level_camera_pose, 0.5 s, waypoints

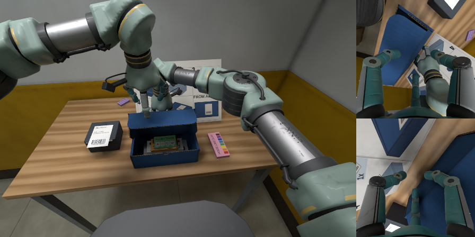R -67 468 514, -2 99 10, 12 10 -99, 44, tips 0 -31 147, 26 15 147, -26 15 147. L -96 290 395, -2 98 21, -92 -10 38, 72, tips 0 44 147, 38 -22 147, -38 -22 147. Base. Camera 1321, 0 67 74, 100 0 0
R483617379498599510512510401044t500500500i500500500m500500500 L476573349498598521408490538072t500500500i500500500m500500500 B500500500

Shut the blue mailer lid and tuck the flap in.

R483617378499599511512511401045i500500499m500501500 L475575348497598522408489538073m499500500
